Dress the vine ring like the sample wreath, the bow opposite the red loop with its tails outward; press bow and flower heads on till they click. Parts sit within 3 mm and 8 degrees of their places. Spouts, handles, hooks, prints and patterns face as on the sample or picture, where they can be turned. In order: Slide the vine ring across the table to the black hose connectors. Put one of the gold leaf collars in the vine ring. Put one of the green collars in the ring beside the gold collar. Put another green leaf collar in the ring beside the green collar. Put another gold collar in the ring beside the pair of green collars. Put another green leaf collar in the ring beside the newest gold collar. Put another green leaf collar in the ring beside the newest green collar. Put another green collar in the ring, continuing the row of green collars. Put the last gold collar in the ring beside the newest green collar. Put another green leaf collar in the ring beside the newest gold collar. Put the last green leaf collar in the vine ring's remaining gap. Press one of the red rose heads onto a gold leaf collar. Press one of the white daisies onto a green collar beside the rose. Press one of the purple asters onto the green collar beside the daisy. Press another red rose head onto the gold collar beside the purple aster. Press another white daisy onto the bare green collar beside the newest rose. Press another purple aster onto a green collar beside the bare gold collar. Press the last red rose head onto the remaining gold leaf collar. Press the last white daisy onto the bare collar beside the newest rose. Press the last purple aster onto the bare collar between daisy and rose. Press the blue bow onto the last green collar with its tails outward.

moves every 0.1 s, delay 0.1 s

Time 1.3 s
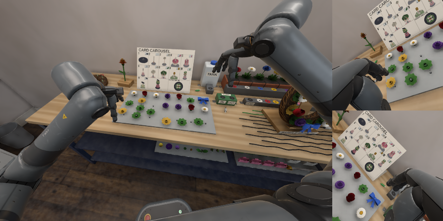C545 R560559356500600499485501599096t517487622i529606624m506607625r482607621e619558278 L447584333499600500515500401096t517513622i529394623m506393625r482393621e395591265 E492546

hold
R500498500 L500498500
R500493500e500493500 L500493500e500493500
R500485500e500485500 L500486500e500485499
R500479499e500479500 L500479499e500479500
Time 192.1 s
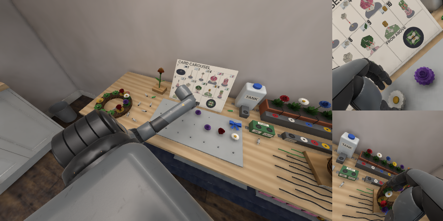C549 R638558258499600499570501571096t517487622i529606623m506607625r482607621e611557164 L537646383498600500453499412048t517485623i526421625m506421625r487460566e461617304 E545550

hold
L499505500
L499511499
L500514499
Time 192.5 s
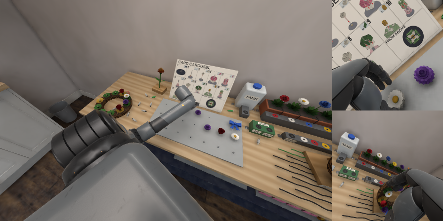C549 R638558258499600499570501571096t517487622i529606623m506607625r482607621e610557164 L537648383498600500453499412048t517485623i526421625m506421625r487460566e461617303 E545550

L500513500
L500509500
L500503500
hold
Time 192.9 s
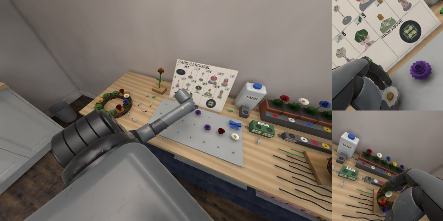C549 R638558258499600499570501571096t517487622i529606623m506607625r482607621e610557164 L537653383498600500453500412048t517485623i526421625m506421625r487460566e461618302 E545550

Lt500497500i500503500m500503500
Lt500491500i499508500m500508500
Lt500498500i500501500m500501500
Lt500493499i500502499m500502499r500500499
Lt501489498i500505499m500504499r500500497
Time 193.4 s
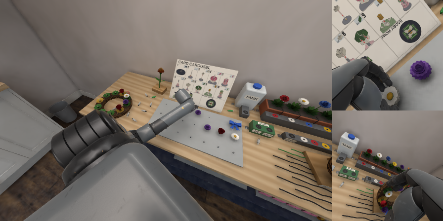C549 R638558258499600499570501571096t517487622i529606623m506607625r482607621e610557164 L537652383498600500453500412038t517481624i526426625m506426625r487460566e461618302 E545550

Lt501484497i499508499m500507498
Lr500500497
Li499509499m500507499r500500497
Lt501489498i499508499m500506499r500500497
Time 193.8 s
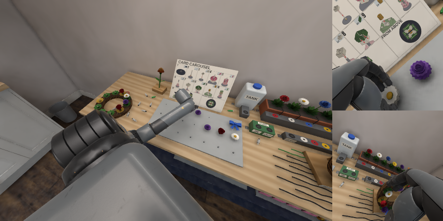C549 R638558258499600499570501571096t517487622i529606623m506607625r482607621e610557164 L537652383498600500453500412035t516478623i526426625m506427624r487460563e461618302 E545550

Lt501491498i500506499m500504499r500500497
Lr500500497
L500499500
L500494500r500499498
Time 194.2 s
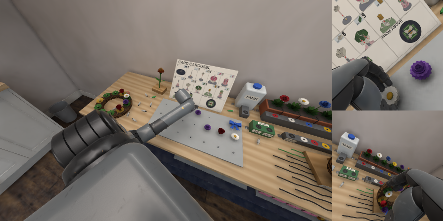C549 R638558258499600499570501571096t517487622i529606623m506607625r482607621e610557164 L537652383498600501453500412035t516478623i526426625m506427624r487460559e461618302 E545550

L499487500
L497477500500498500500
L493469499500497500500t502490499r500499499
L482465498500496500500
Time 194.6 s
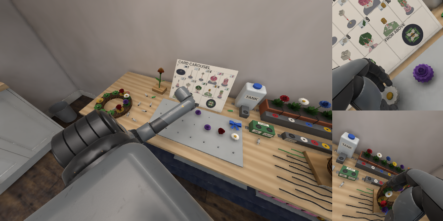C549 R638558258499600499570501571096t517487622i529606623m506607625r482607621e610557164 L537647383498600500454500411035t516478623i526426625m506427624r487459558e461617303 E545550

L470464497500494500500
L460471496500493500500t501488498i499507499m500504499r500499499
L453480496499493500500t501487497m500505499
L450488496499493500500t501485497i499508499m500506499
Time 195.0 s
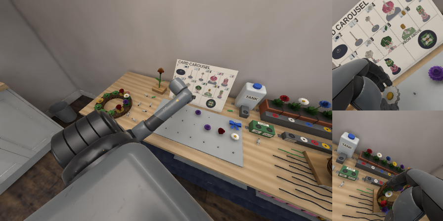C549 R638558258499600499570501571096t517487622i529606623m506607625r482607621e610557164 L525632381499600501462500408035t517478624i526426625m506427624r487458557e456617302 E545550

L449494496500492501500
L448497496500492501500t501485497i499510498m500507498
L448499496500491501500
L448500495500491500500t502487497i499508498m500506498
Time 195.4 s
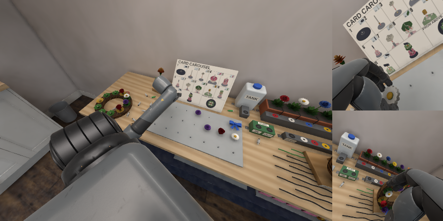C549 R638558258499600499570501571096t517487622i529606623m506607625r482607621e610557164 L503629379499600500472500404035t516478623i526426625m506427624r486457556e445618294 E545550

L448500495499491500500t502489498i499507499m500505499
L448500496499491501500
L448501496500490501500t501489498
L449501496500490500500
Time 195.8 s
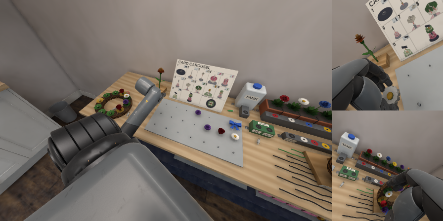C549 R638558258499600499570501571096t517487622i529606623m506607625r482607621e611557164 L477628377498600500488500401035t517478623i526426625m506427624r486457556e434617281 E545550

L449500496500491500500
L449500495500491501500
L449500495500491501500t501487498
L448500496500491500500t501489498
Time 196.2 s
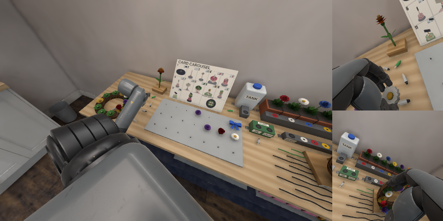C549 R638558258499600499570501571096t517487622i529606623m506607625r482607621e611557164 L455628375498600500502500400035t517478623i526426625m506427624r486457556e429615272 E545550

L449500496500491500500t501488498
L448500496500491501500t501487497i499508498m500506498
L448500496500492501500t501485497i499509498m500507498
L449501496500492500500t502484496
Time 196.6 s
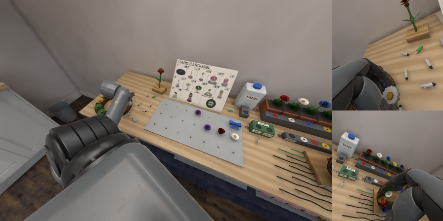C549 R638558258499600499570501571096t517487622i529606623m506607625r482607621e610557164 L432628373498600500515500401035t516478624i526427625m506427624r486457556e425613266 E545550

L449504495500492500500e489492491
L450506495500493500500
L452509496500494501500
L460514497500495501500
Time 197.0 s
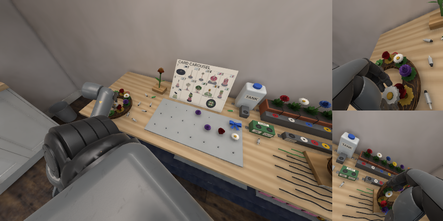C549 R638558258499600499570501571096t517487622i529606623m506607625r482607621e611557164 L410630371499600499526499403034t517478623i526427624m506427624r486457556e421610263 E545550

L471518498500496500500
L483517499500497500500
L493513499500498501500
L499507499t501487498i499508499m500506499
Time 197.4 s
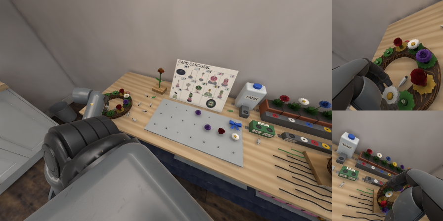C549 R638558258499600499570501571096t517487622i529606623m506607625r482607621e611557164 L399636370499600499530499405034t517478623i526427624m506427624r486457556e421609262 E545550

Lt501489498i500507499m500505499
L500500500
hold
hold
hold
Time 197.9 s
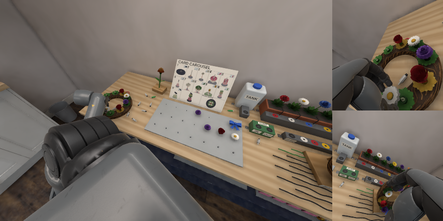C549 R638558258499600499570501571096t517487622i529606623m506607625r482607621e611557164 L399638370498600499531499405035t517478623i526427625m506427625r486457556e422610261 E545550

L504503501
L507507502500500501500
L506509502500499502500
L503509501
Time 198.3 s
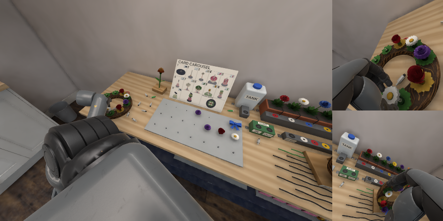C549 R638558258499600499570501571096t517487622i529606623m506607625r482607621e611557164 L400640370497600499531500405035t517478623i526426625m506427625r486457556e423610261 E545550

L501508500
L500505500
L500503500
hold
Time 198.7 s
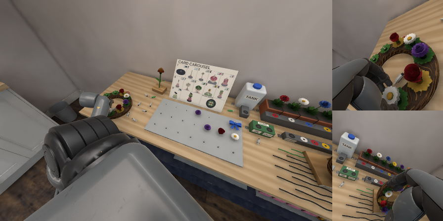C549 R638558258499600499570501571096t517487622i529606623m506607625r482607621e610557164 L401643371496600499532500405035t516478623i526427625m506427625r486457556e424611261 E545550

Lt502486497i499508499m500506498
Lt502485497
Lt502481495i499510498m500508497
L499503500t503473492i499515497m500512496r500500501
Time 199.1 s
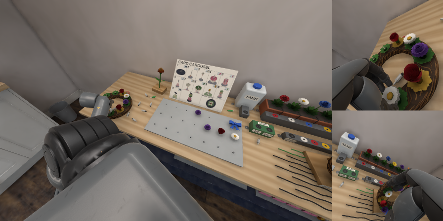C549 R638558258499600499570501571096t517487622i529606623m506607625r482607621e610557164 L401643371496600499532500405035t517478623i526427625m506428624r486457556e424611261 E545550

L499505500t503472491i499515496
L499507500t503471491i499516496m500513496
L499509500
L499510500
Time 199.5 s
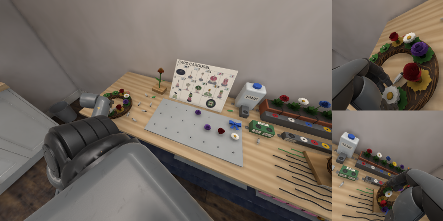C549 R638558258499600499570501571096t517487622i529606623m506607625r482607621e610557165 L401644371496600499532501405033t516478623i526427625m506428624r486457557e424612261 E545550

L499509501500500500500t503472492i499515497m500512496r500500499
L499509501
Lt503473493i499514497
L499509501
Lt503475493m500511497
hold
L499506500
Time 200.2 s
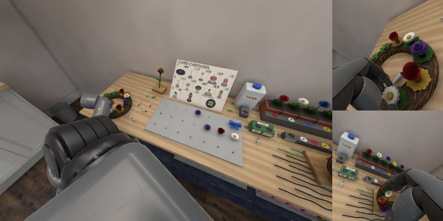C549 R638558258499600500570501571096t517487622i529606623m506607625r482607621e610557165 L400644371496600500532501405034t516478623i526427625m506428624r486457556e424612262 E545550

L499503500t503474493
L499501501
L499500500t502479495i499511498m500509497
L499499500t501493499i500503500m500503500
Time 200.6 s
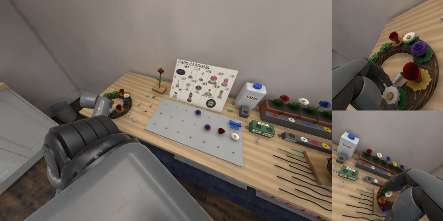C549 R638558258499600499570501571096t517487622i529606623m506607625r482607621e610557164 L401644370496600499532501405034t516479624i526427625m506428624r486457556e425612261 E545550

Lt500501500i500499500m500499500
Lt500501500i500499500m500499500
Lt500501500i500498500m500498500
Lt500502500i500498500m500498500
Lt500505500i500496500m500496500r500501502
Li500497500r500501505
Lt500502500r500503506
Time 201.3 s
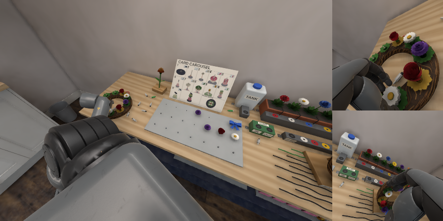C549 R638558258499600499570501571096t517487622i529606623m506607625r482607621e611557164 L401644370496600499532501405042t516482624i526424625m506425625r486458556e424612261 E545550

L501499500m500499500r500502506
L501494500m500499500r500501505
L501486500r500500504
L505477500500501500500
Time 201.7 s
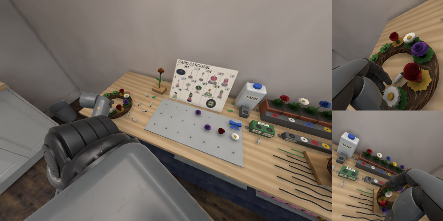C549 R638558258499600499570501571096t517487622i529606623m506607625r482607621e611557164 L401643370496600499532501405046t516485624i526422625m506422625r487460564e424611261 E545550

L513470500500502500500
L527470500500502500500
L541473501500503500500t500501500i500499500m500499500
L550481502499503500500
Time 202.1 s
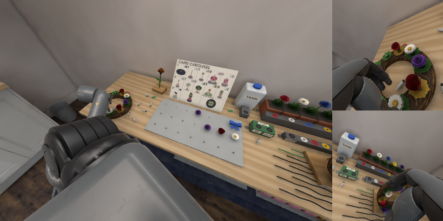C549 R638558258499600499570501571096t517487622i529606623m506607625r482607621e611557164 L407632371496600500530501405046t516484624i526422625m506422625r487460566e423611262 E545550

L553488502499503499500
L553495501500504499500
L554498501500504499500
L554499501500504500500
